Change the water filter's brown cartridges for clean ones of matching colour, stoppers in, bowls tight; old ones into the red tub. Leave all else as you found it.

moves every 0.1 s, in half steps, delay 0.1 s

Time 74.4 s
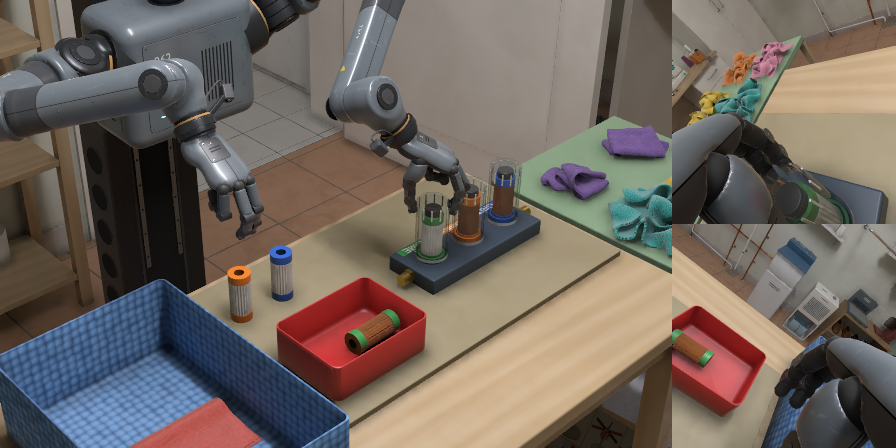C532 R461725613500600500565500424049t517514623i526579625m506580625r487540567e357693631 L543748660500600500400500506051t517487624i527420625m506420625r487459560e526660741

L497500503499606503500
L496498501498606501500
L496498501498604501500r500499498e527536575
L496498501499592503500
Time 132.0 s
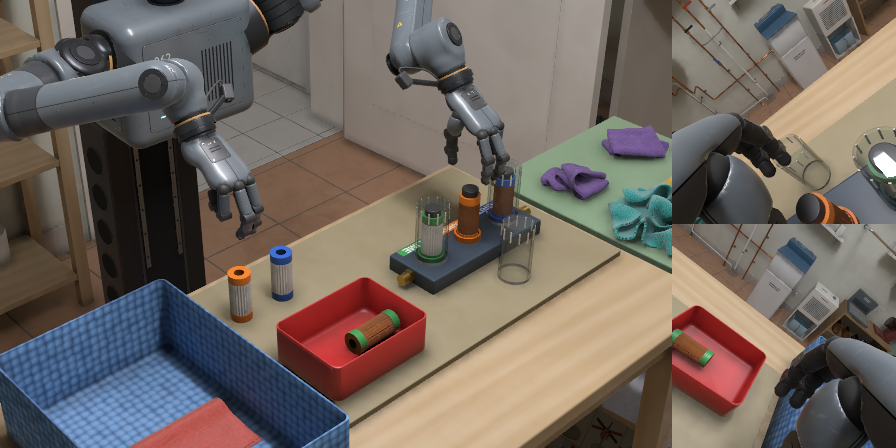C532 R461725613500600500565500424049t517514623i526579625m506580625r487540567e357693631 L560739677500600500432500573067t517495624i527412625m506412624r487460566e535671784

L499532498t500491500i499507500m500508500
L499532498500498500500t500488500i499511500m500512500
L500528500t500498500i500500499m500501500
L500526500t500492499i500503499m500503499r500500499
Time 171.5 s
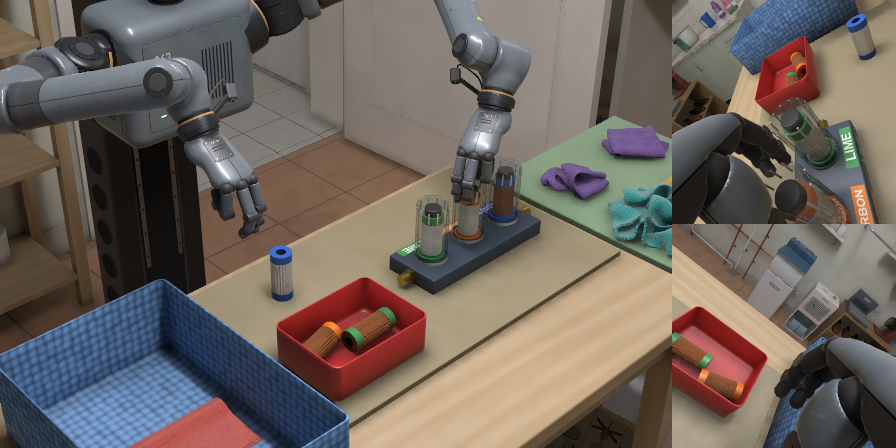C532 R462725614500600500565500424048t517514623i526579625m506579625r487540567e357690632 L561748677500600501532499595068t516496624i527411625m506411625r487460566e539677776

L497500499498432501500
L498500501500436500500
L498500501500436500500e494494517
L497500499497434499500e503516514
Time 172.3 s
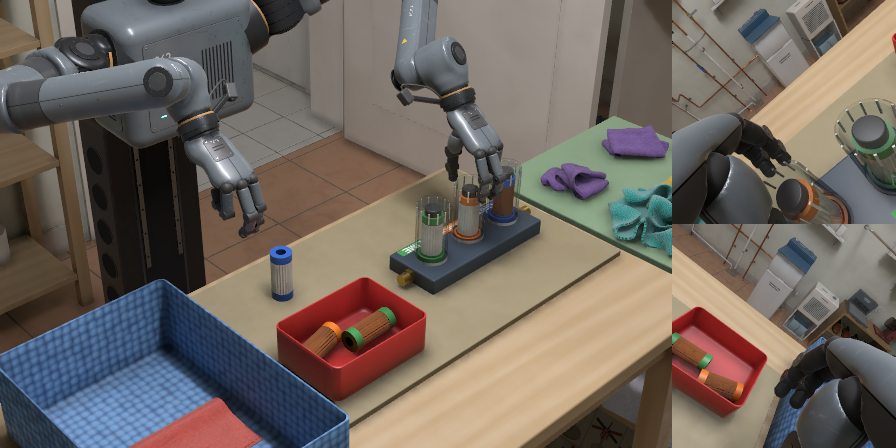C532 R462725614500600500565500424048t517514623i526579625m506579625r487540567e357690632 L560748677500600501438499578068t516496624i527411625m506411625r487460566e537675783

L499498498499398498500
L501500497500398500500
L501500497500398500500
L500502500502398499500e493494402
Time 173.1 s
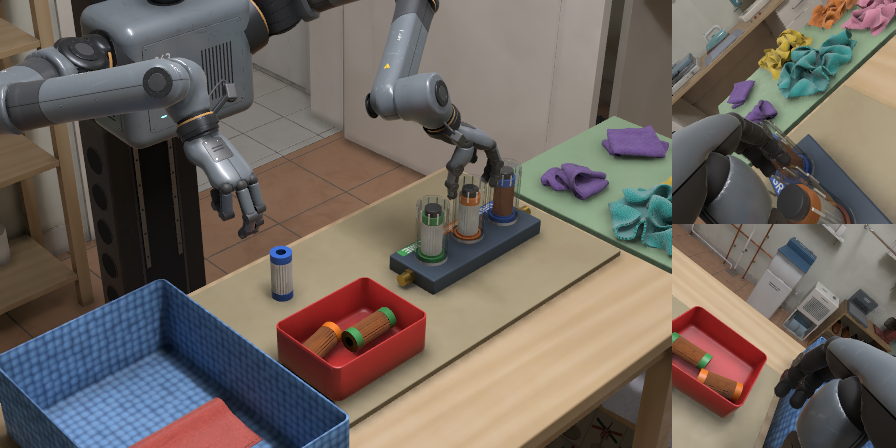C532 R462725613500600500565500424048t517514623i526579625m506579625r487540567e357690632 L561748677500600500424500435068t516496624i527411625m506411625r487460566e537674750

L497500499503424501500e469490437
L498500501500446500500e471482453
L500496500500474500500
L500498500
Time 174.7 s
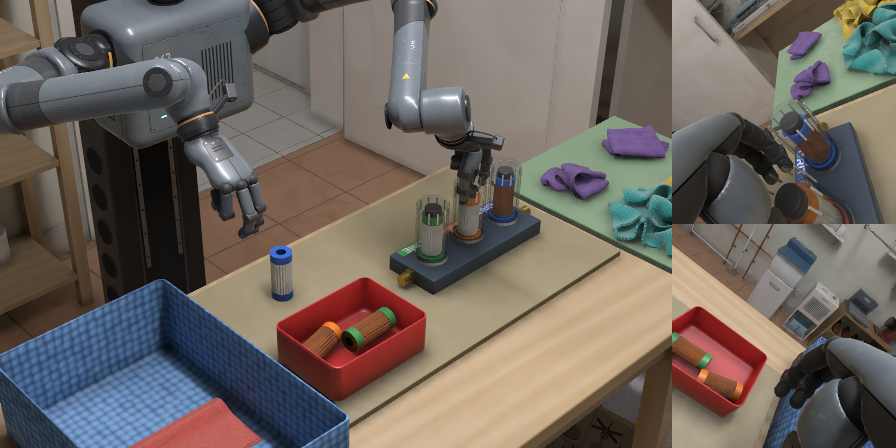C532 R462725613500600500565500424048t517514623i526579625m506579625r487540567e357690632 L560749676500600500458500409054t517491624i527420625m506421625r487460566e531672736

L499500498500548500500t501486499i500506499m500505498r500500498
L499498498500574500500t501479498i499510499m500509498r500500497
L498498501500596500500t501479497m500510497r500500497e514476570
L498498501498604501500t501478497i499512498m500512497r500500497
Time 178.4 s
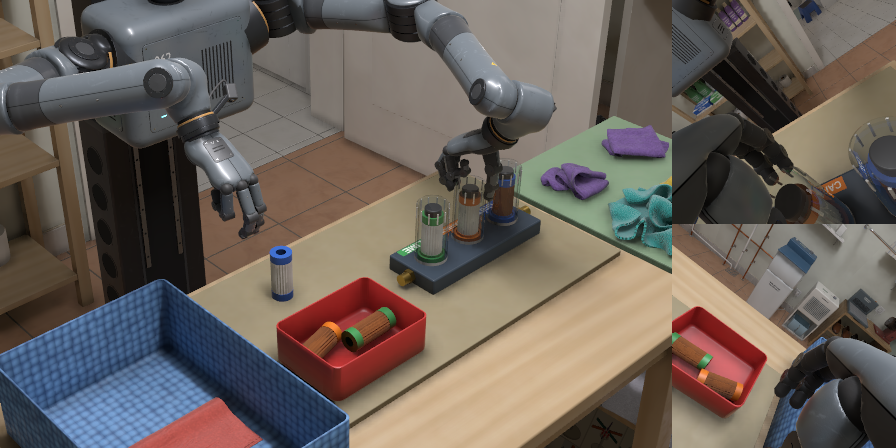C532 R462725613500600500565500424048t517514623i526579625m506579625r487540567e357689632 L559749677500600500580500441054t517492624i526421625m506422625r486457556e536691734

L501500502500430500500t500503500i500496500m500496500
L501500502500410500500t500506500i501492500m500491500r500502504e522486564
L501500502500400500500t500503500r500503506
L499498503500398500500r500502507e521476595
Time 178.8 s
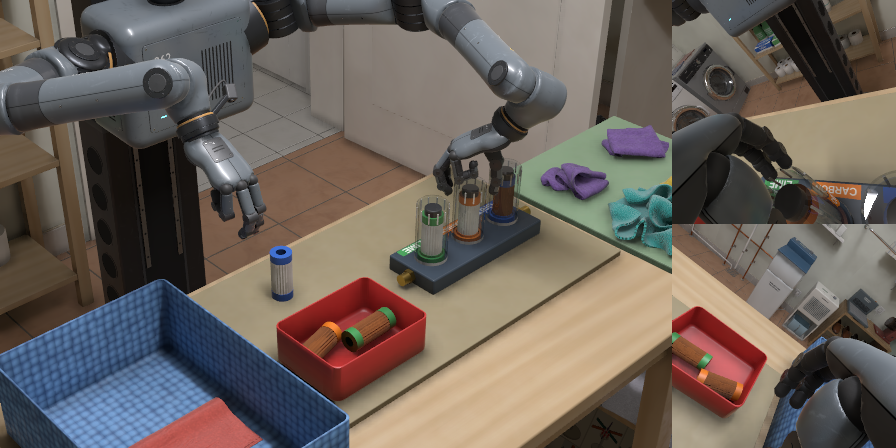C532 R462725613500600500565500424048t517514623i526579625m506579625r487540567e357690632 L560749677501600501600499493065t517496624i527414625m506414625r487458559e539689742

L498500501498398501500t500499500r500500506
L498498501498398501500r500500504e505468603
L498500501498398501500t500499500
L498500501498400501500r500500501
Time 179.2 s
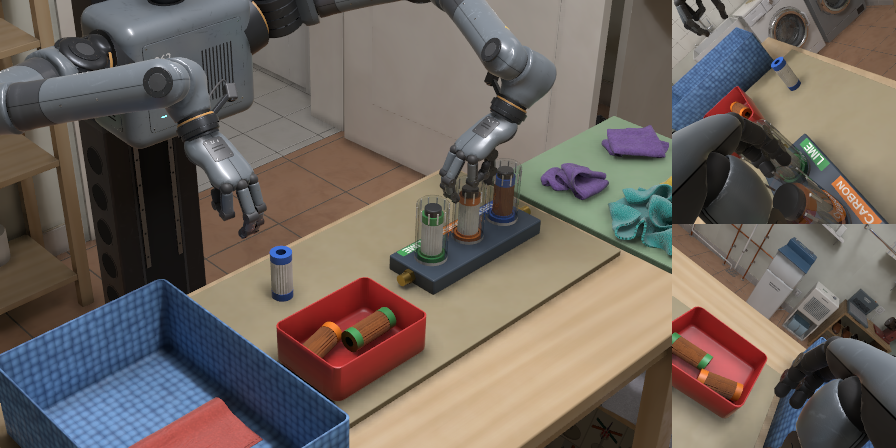C532 R462725613500600500565500424048t517514623i526579625m506579625r487540567e357690632 L560749677500600501576499565068t517496624i527412625m506412625r487460566e542684763

L499502503499404498500e484466575
L500500500499410498500
L497498499497418499500e480464542
L497500499497428499500
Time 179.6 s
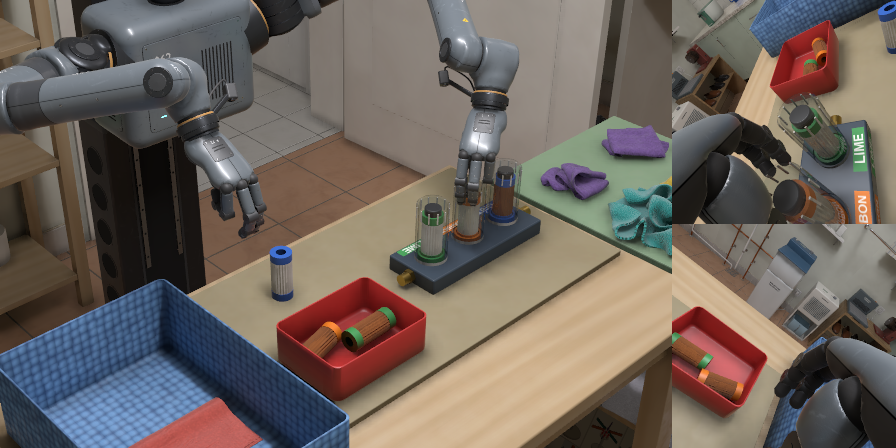C532 R462725614500600500565500424048t517514623i526579625m506579625r487540567e357690632 L560749677500600502523498597067t517495624i527412625m506412625r487459566e539677779

L497500499497434499500
L496500500498436501500
L496500500498434501500e501510513
L497500499498430501500e508526505
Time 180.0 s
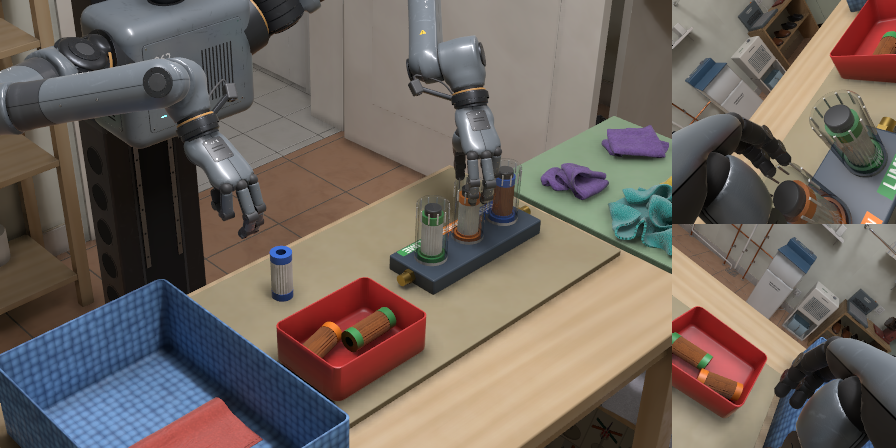C532 R462725613500600500565500424048t517514623i526579625m506579625r487540567e357690632 L560749677499600501466499594067t517495624i527412625m506412625r487459566e536672784

L500500500499420498500
L502500499500408500500
L501500497500402500500
L501500497500398500500
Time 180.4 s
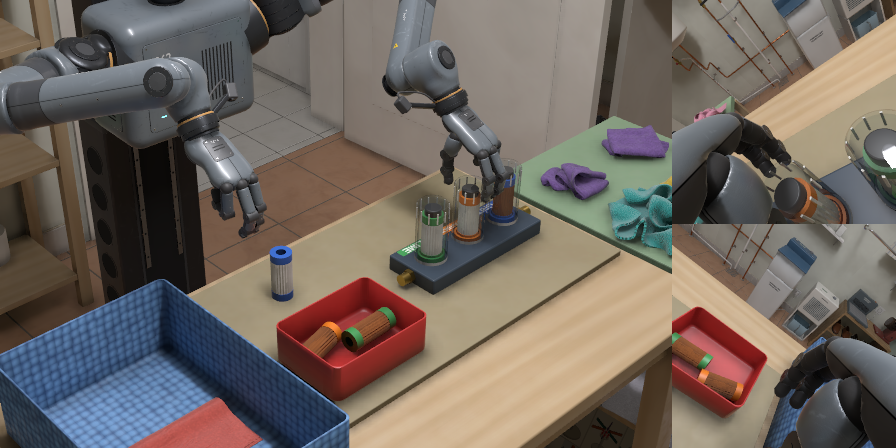C532 R462725614500600500565500424048t517514623i526579625m506579625r487540567e357690632 L560749677499600500422499563067t517495624i527412625m506412625r487459566e538675781

L499500498500398500500e502488409
L500502500502398499500
L500500500502398499500
L500500500502400499500e482492404
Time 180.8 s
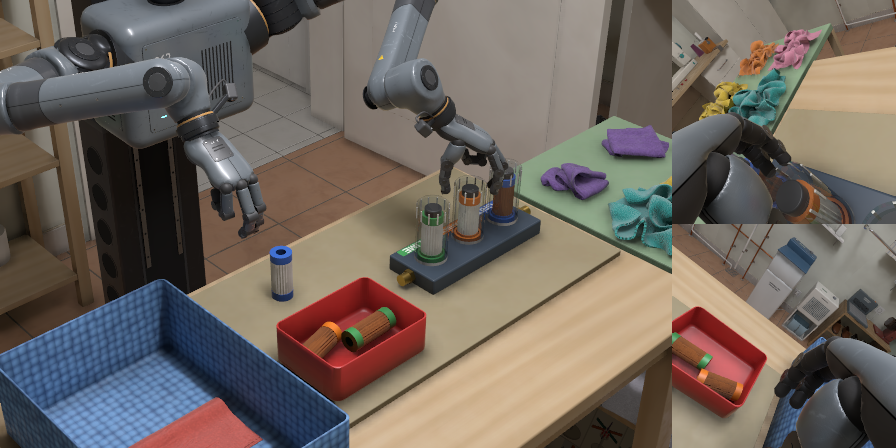C532 R462725613500600500565500424048t517514623i526579625m506579625r487540567e357690632 L560749677500600499402500481067t517495624i527412625m506412625r487459566e539674763

L500500500503398501500
L500500500503398501500
L498502501503412501500e480510431
L497502499503430501500e471490442
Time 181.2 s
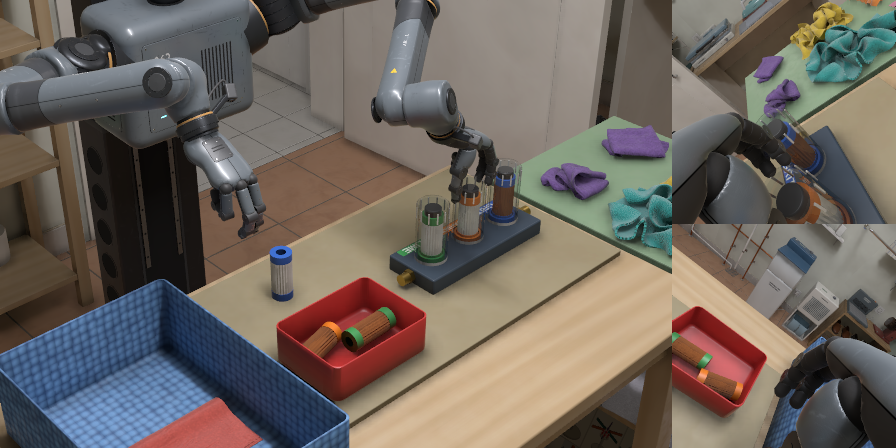C532 R462725613500600500565500424048t517514623i526579625m506579625r487540567e357690632 L560749677500600499441500419067t517495624i527412625m506412625r487459566e536675744

L497498499500456500500e477486462
L500496500500482500500
hold
L501500502
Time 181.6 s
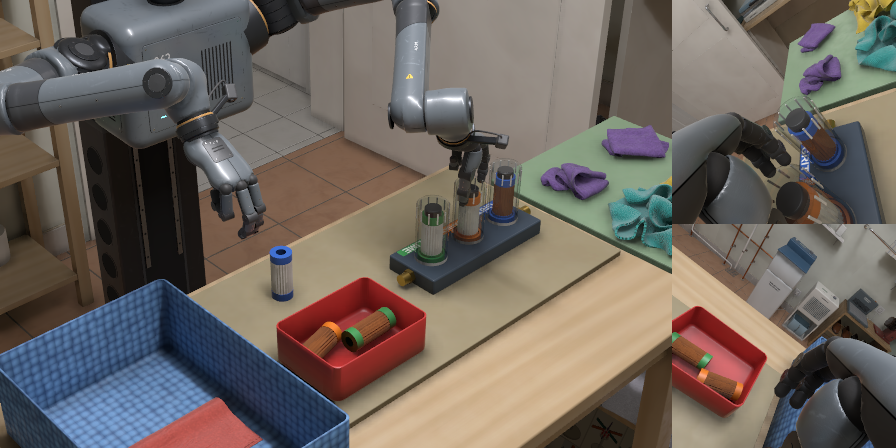C532 R462725613500600500565500424048t517514623i526579625m506579625r487540567e357690632 L560749677500600500466500406067t517495624i527412625m506412625r487459566e531673736

hold
hold
L499500498500504500500t500496500i500505500m500504500
L501502497498508501500t500495500i499506500m500505500
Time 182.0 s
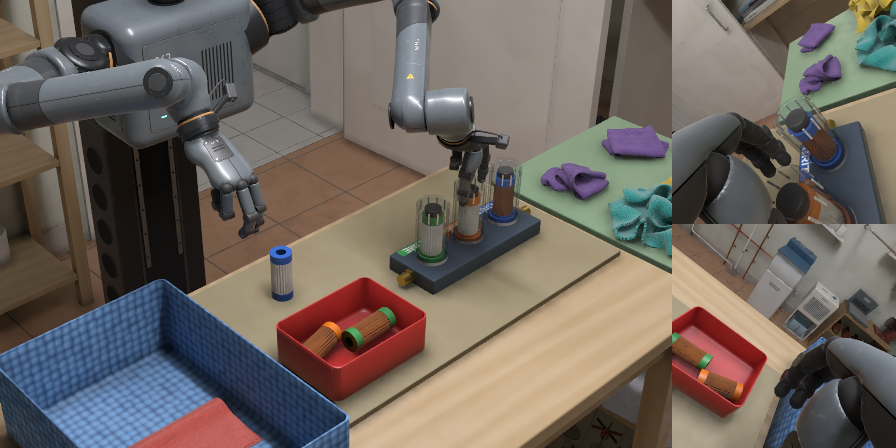C532 R462725613500600500565500424048t517514623i526579625m506579625r487540567e357690632 L560749677500600500466500406067t517495624i527412625m506412625r487459566e531673736

L503502497498506501500t500495500m500505500
L501502497500506500500t500495500i499505500m500505500
Lt500496500i500505500m500505500
L500500500500504500500t500501500i500505500m500505500
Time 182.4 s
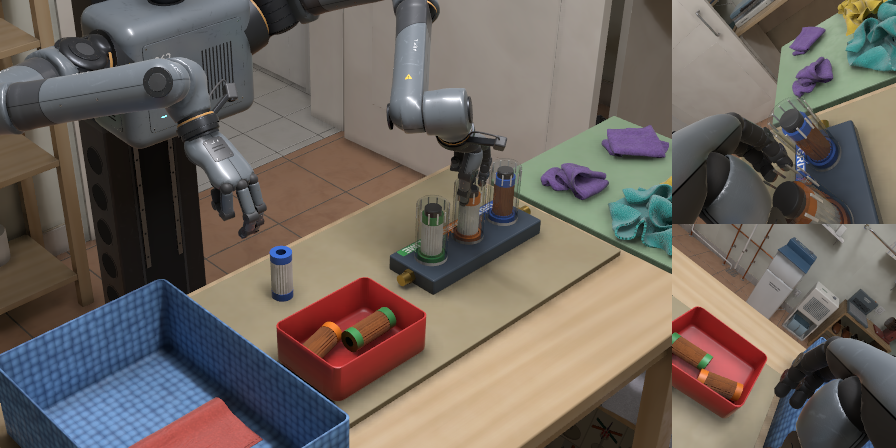C532 R462725613500600500565500424048t517514623i526579625m506579625r487540567e357690632 L560749676500600500460500408054t517489624i527419625m506418625r487459566e532674736

L500500500500506500500t500495500i500503500m500503499
L500500500500510500500t501479497i499509499m500509498r500500498
L500500500500526500500t503464492i499516497m500515495r500500497
L500500500500546500500t503461490i499519497m500518495r500500497
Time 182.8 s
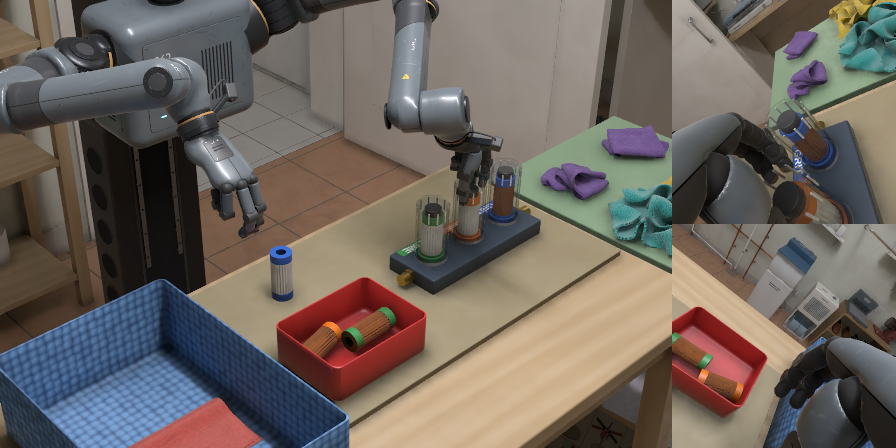C532 R462725613500600500565500424048t517514623i526579625m506579625r487540567e357690632 L560749676500600500454500411051t517487623i526421625m506420624r487459565e532673737

L501498502500572500500t503460489i498521496m500520494r500500497e510478548
L501498502498592501500r500500497
L499498503498600501500t504460489r500500497
L499498503500604500500r500500497e515490589
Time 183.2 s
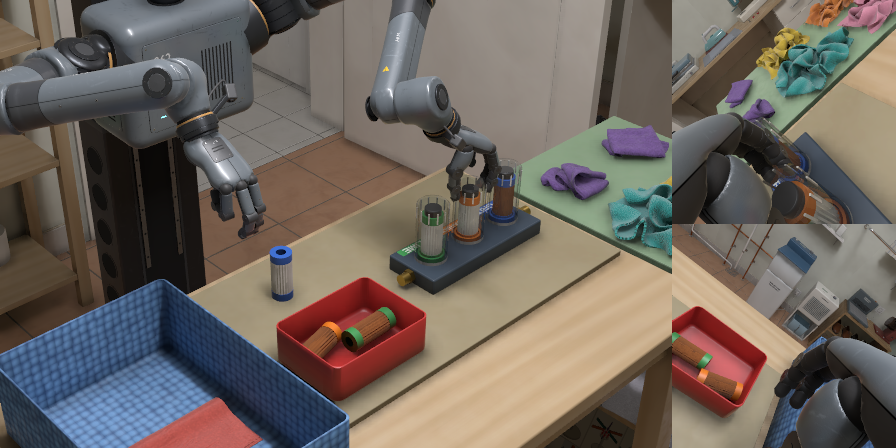C532 R462725613500600500565500424048t517514623i526579625m506579625r487540567e357690632 L560749676499600500413499451049t516487624i526422625m506421624r487459561e534670747

L499498503500604500500
L499498503498602501500r500499497
L499498503498602501500e506514594
L499498503498602501500
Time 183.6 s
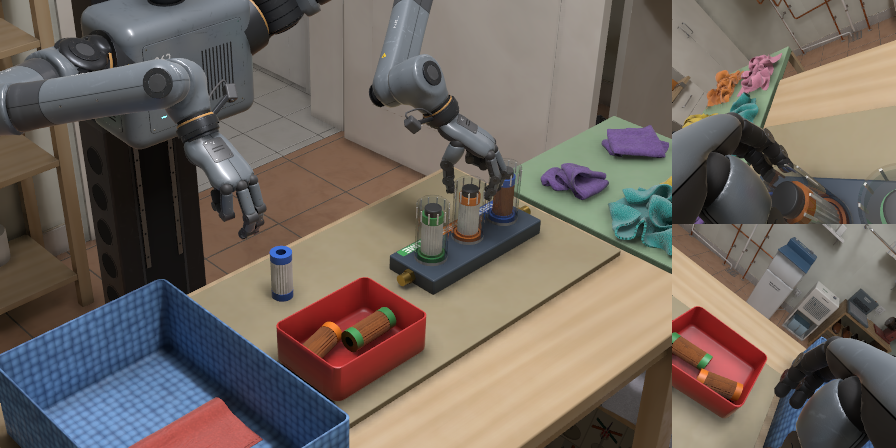C532 R463725613500600500565500424048t517514623i526579625m506579625r487540567e357690632 L560750676499600500404499527049t516487624i526421625m506421624r487459558e537670767

L499498503498600501500t505460489r500499499
L499498503498596501500e493506550
L499498503500584500500
L499498503500572500500
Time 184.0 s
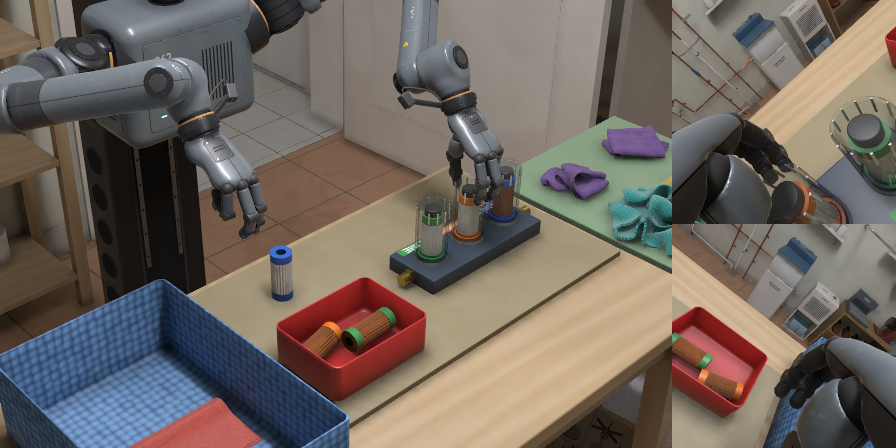C532 R463725613500600500565500424048t517514623i526579625m506579625r487540567e357690632 L560750676500600501447499585049t516486624i526421625m506421624r486458556e536672782

L501498502498566501500
L501498502498564501500e507516495
L501498502500564500500e514534492
L501498502500566500500e518542487
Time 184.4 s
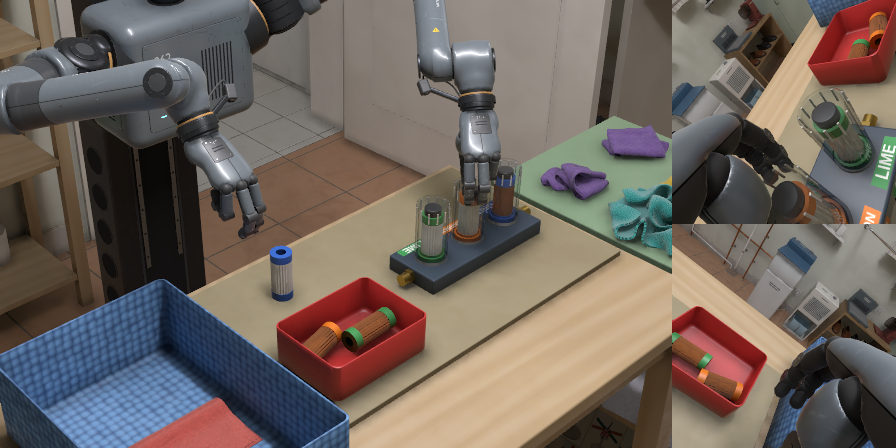C532 R462725613500600500565500424048t517514623i526579625m506579625r487540567e357690632 L560750676500600500489500599049t516486624i526421625m506421624r486458556e537673782

L501498502500576500500e522548472
L501498502500592500500
L501498502500594500500
L500498500500582500500
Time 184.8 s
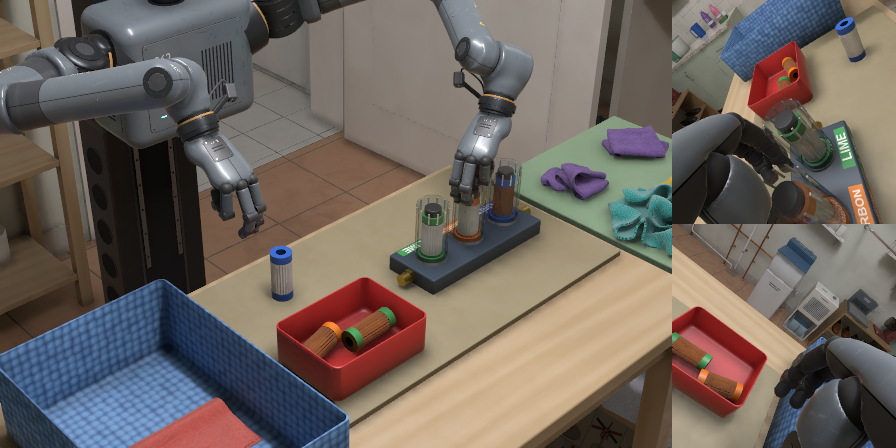C532 R462725613500600500565500424048t517514623i526579625m506579625r487540567e357690632 L560750676500600501553500585049t516486624i526421625m506421624r486458556e541683776

L498498501500566500500
L498498501500548500500
L498498501500540500500e498504460
L499498503500538500500
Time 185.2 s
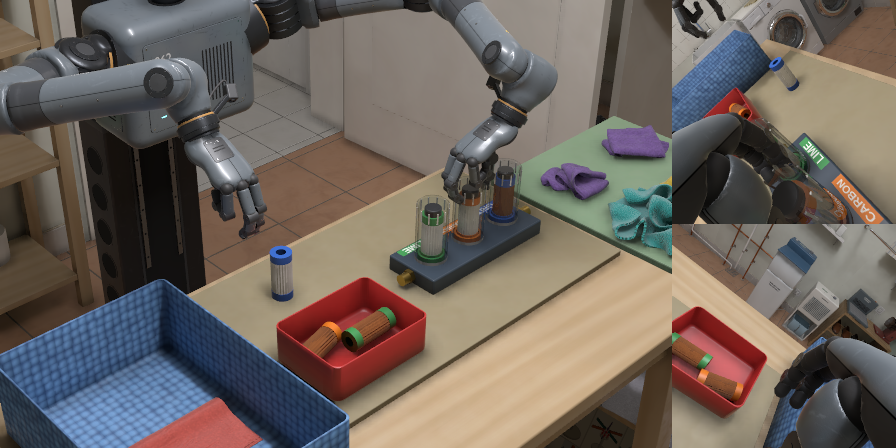C532 R463725613500600500565500424048t517514623i526579625m506579625r487540567e357690632 L560750676500600500583500555049t517487624i526421625m506421624r486458556e543689764

L499498503500532500500
L499498503500522500500
L499498503500514500500
L499498503500498500500
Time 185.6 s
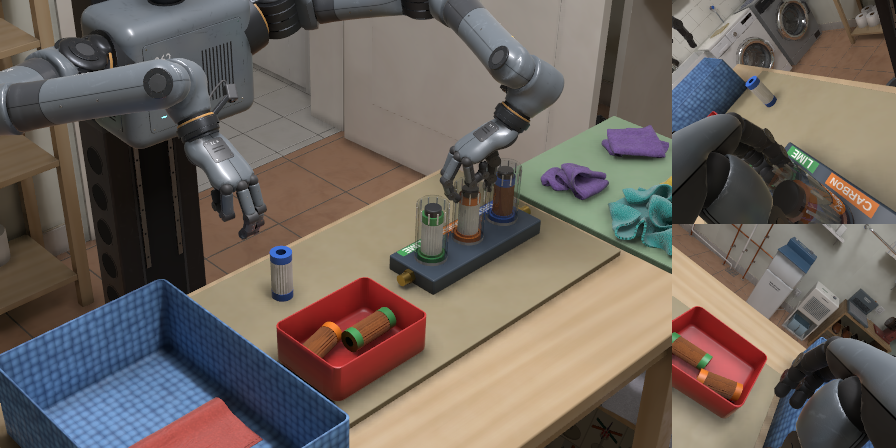C532 R463725613500600500565500424048t517514623i526579625m506579625r487540567e357690632 L560750676500600500594500535049t519487624i526421625m506421624r486458556e542690757

hold
hold
hold
hold
L499498503500520500500
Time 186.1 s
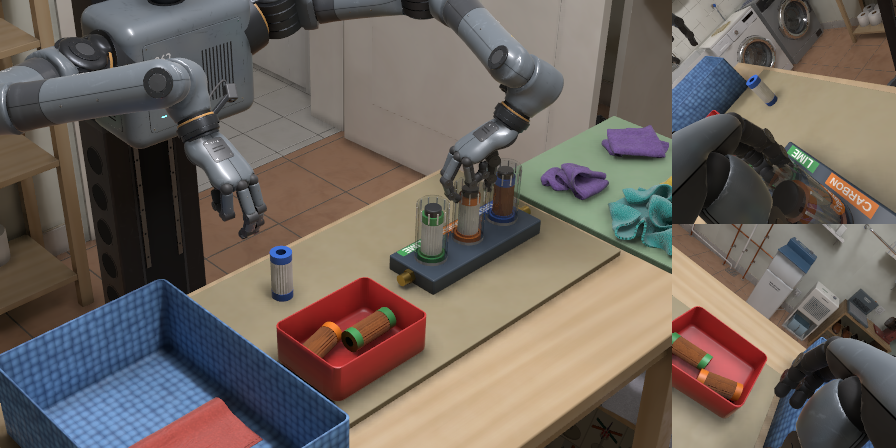C532 R463725613500600500565500424048t517514623i526579625m506579625r487540567e357690632 L560750676500600500593500536049t518487624i526421625m506421624r486458556e542690757

L499498503500538500500
L499498503500530500500
hold
Lt499460488m500519495
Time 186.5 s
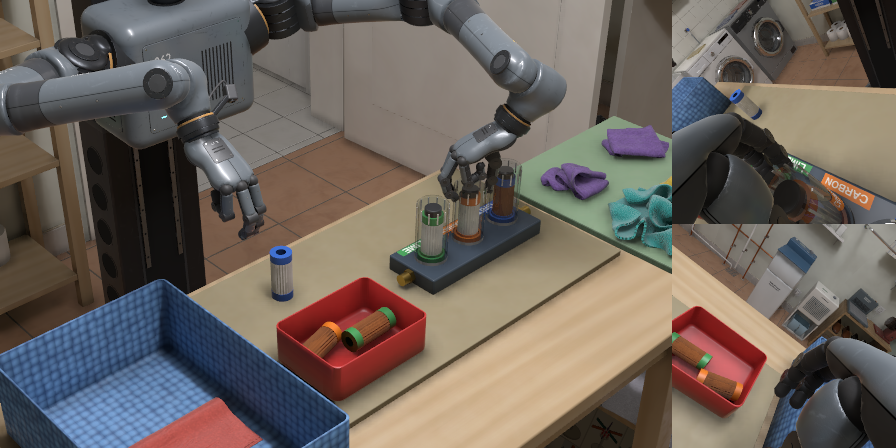C532 R462725613500600500565500424048t517514623i526579625m506579625r487540567e357690632 L560750676501600500598499520049t520487624i526421625m506422624r486458556e542691753

hold
L499498503501504502500
L499498503501514502500
L499498503500524500500
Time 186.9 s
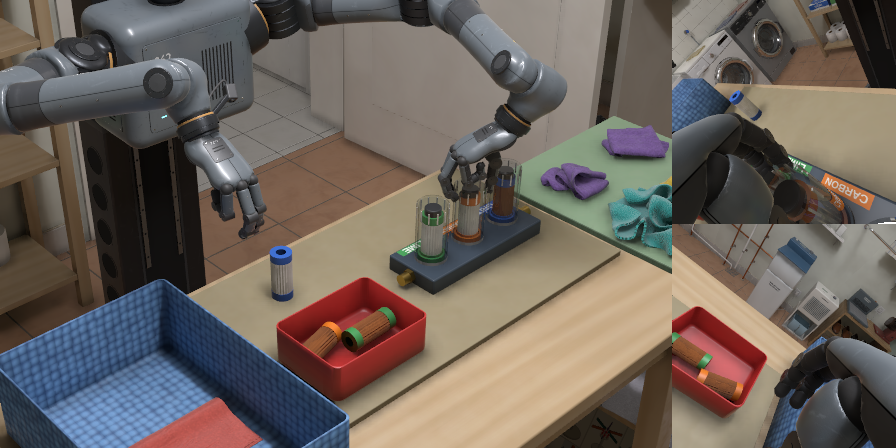C532 R462725613500600500565500424048t517514623i526579625m506579625r487540567e357690632 L560750676500600500598500518049t521487624i526421625m506421625r486458556e542691752

L500498504500520500500t497460488
hold
Lt493460488i499522495
hold
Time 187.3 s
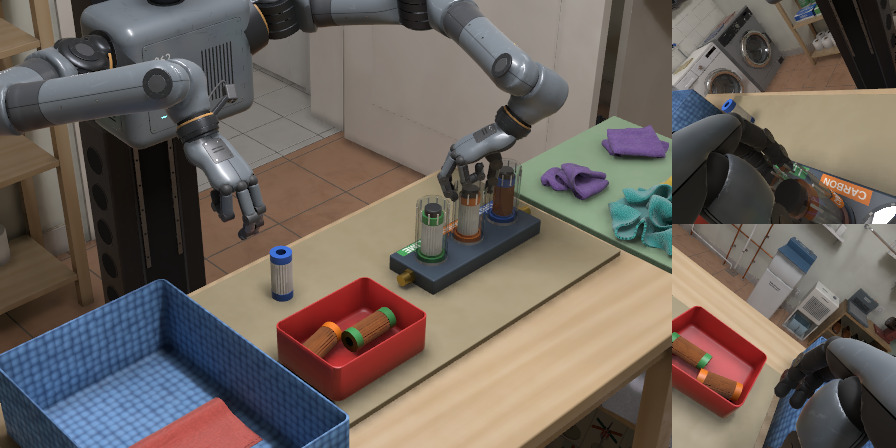C532 R462725613500600500565500424048t517514623i526579625m506579625r487540567e357690632 L560750676500600500599500511049t524486624i527421625m506422625r486458556e541692750

Lt496470493i499517497m500514496
Lt497489499i500506500m500505499
L498496505t500501500i500499500m500499500
Lt500501500i500499500m500499500
L500496504t500501500i500498500m500499500
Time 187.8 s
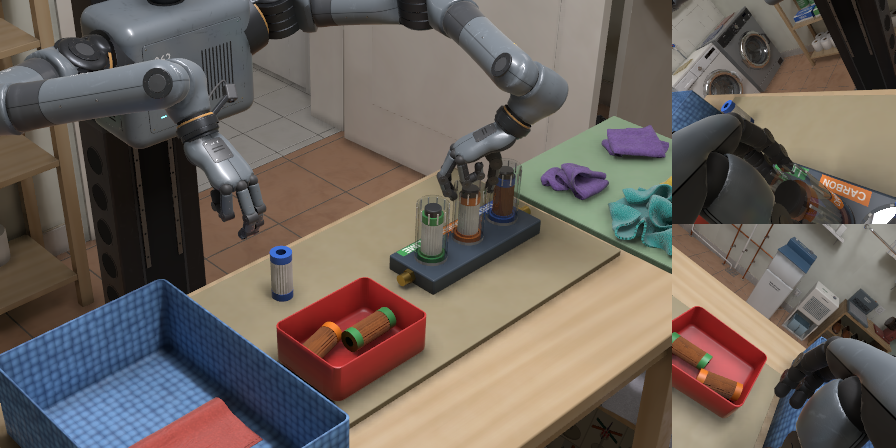C532 R462725613500600500565500424048t517514623i526579625m506579625r487540567e357690632 L560750676500600500600500510052t524489624i527419625m506420625r486458556e541692750

L501494502t500501500i500498500m500498500
L500492500t499506500i500495500m500495500r500501502
L500480500t497509500i501490500m500489500r500501505
L500464500t495507500i501492500m500491500r500501505e496478500
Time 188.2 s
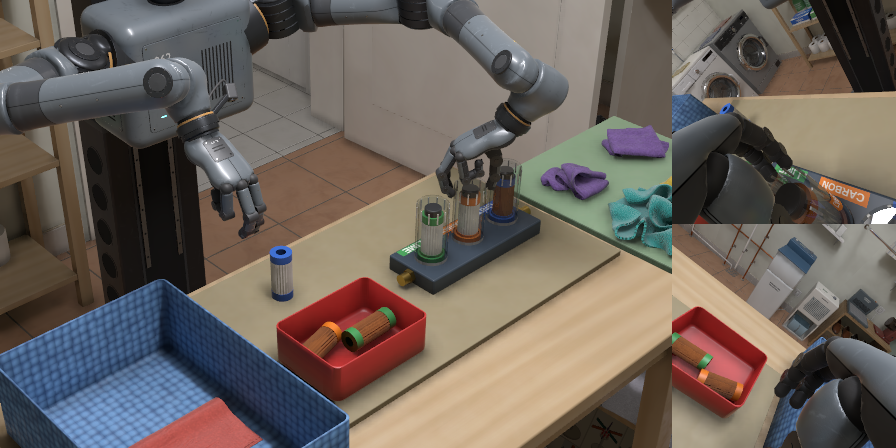C532 R462725613500600500565500424048t517514623i526579625m506579625r487540567e357690632 L560748677500600500600500508061t523492624i527415625m506416625r487458558e541692749

L507458506500506500500i500497500m500496500r500501506
L514462514500516500500t497500500r500501505
L532474528500540500500r500501504
L548484542500564500500t499499500e485496456
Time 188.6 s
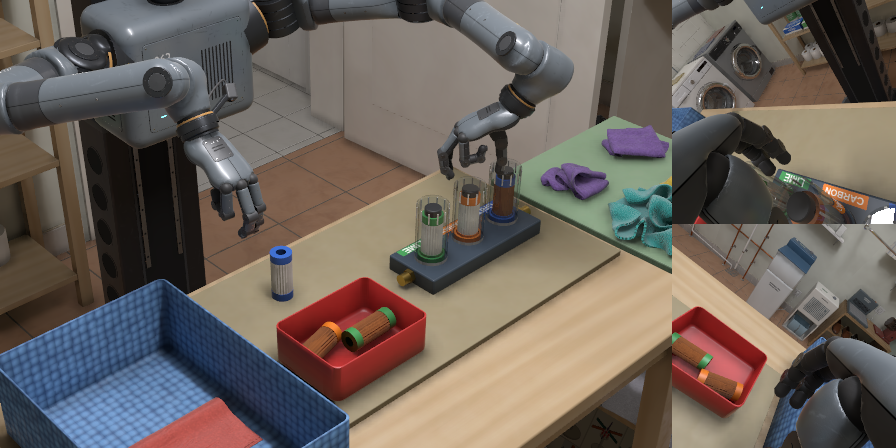C532 R462725613500600500565500424048t517514623i526579625m506579625r487540567e358690632 L562740679500600499600500499071t518497624i528410625m506409625r487460565e540688748

L543494539503562501500r500500501e476474449
L533498530503548501500e467454446
L528496528502540499500t499500500e462448446
L528494528499538498500e460456447
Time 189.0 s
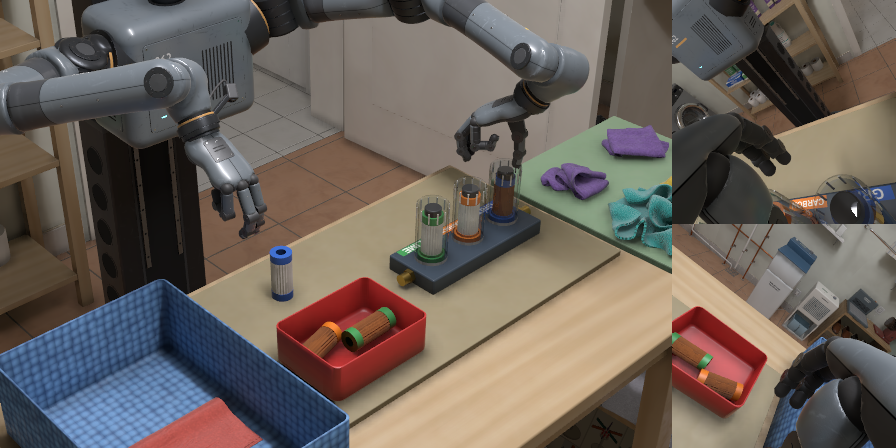C532 R463725613500600500565500424048t517514623i526579625m506579625r487540567e357690632 L571739687499600500591501458071t517497624i528410625m506409625r487460566e536683738

L530494527499532498500e464472452
L530496527502524499500e472490459
L521498520502514499500e484498474
L509500507e492502490
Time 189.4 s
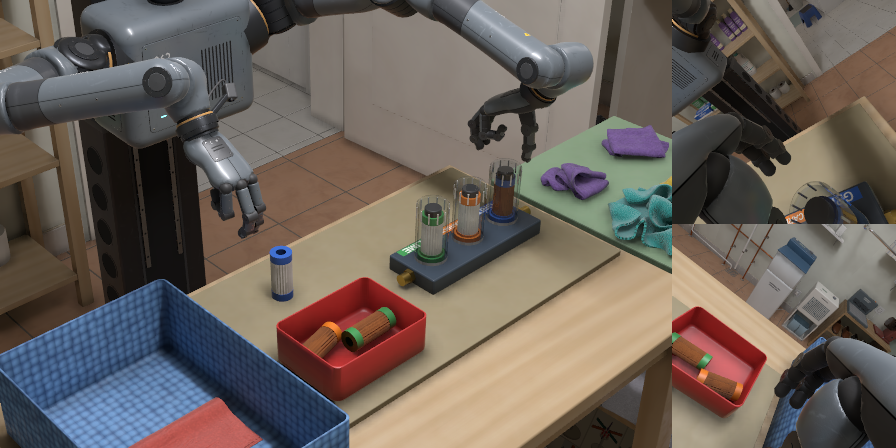C532 R462725613500600500565500424048t517514623i526579625m506579625r487540567e357690632 L576737691499600500580500440071t517497624i528410625m506409625r487460566e528677728

Le499502496
hold
hold
hold
L501502502
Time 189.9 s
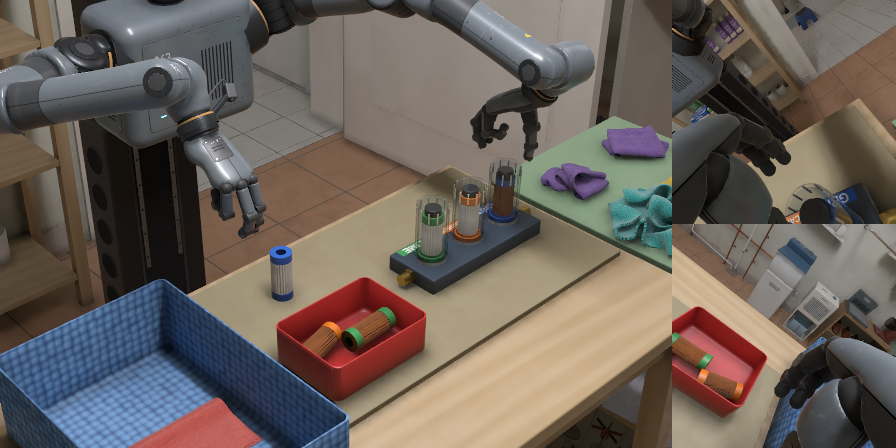C532 R462725613500600500565500424048t517514623i526579625m506579625r487540567e357690632 L577737692500600500579500439071t517497624i528410625m506409625r487460566e527677727

L501502502
hold
hold
L502516499
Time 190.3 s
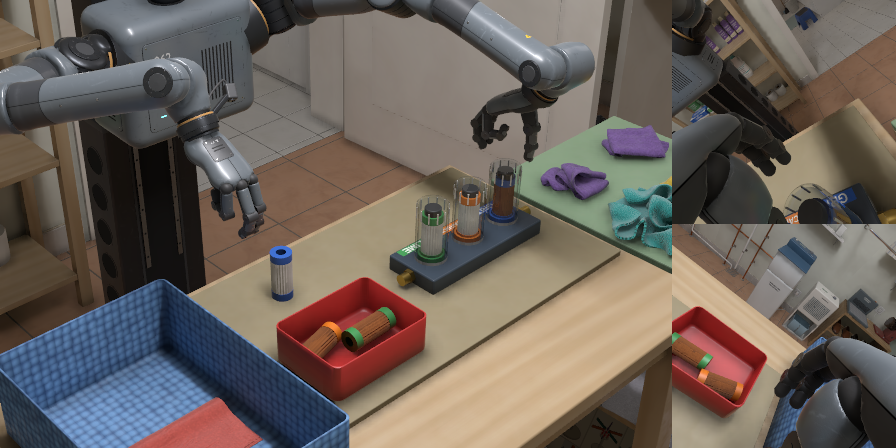C532 R462725613500600500565500424048t517514623i526579625m506579625r487540567e357690632 L577737693500600500579500439071t517497624i528410625m506409625r487460566e527677727

L502532499e510518505
L502540499e514520509
L502540499e511518511
L500534500e509514507
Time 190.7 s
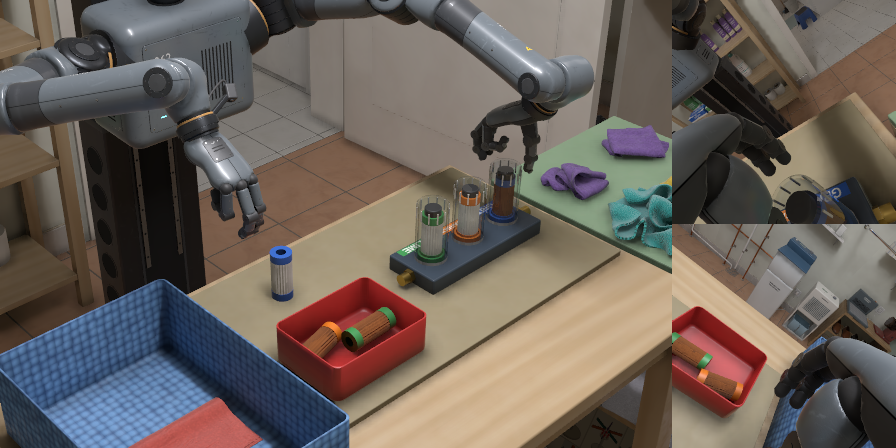C532 R462725613500600500565500424048t517514623i526579625m506579625r487540567e357690632 L578744692500600500579500439071t517497624i528410625m506410625r487460566e529680728

L498526501e505510507
Le504506505
L500504500
hold
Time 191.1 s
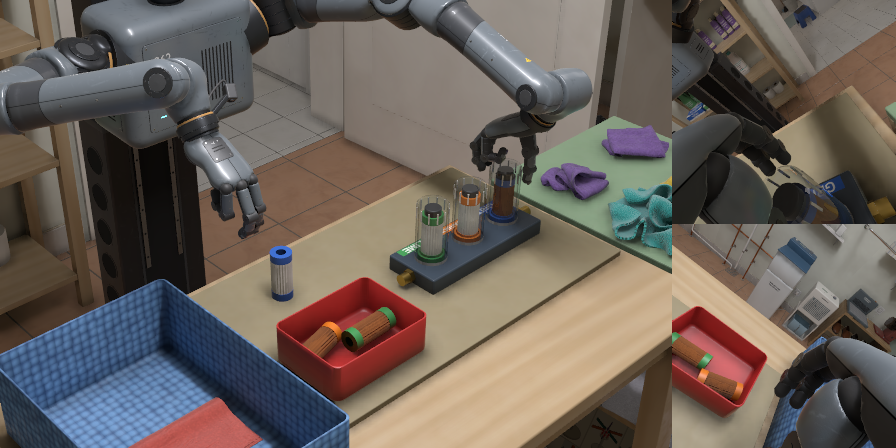C532 R462725613500600500565500424048t517514623i526579625m506579625r487540567e357690632 L578749692500600500579500439071t517497624i528410625m506410625r487460566e531683729

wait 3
L500498500
hold
L499498498
hold
hold
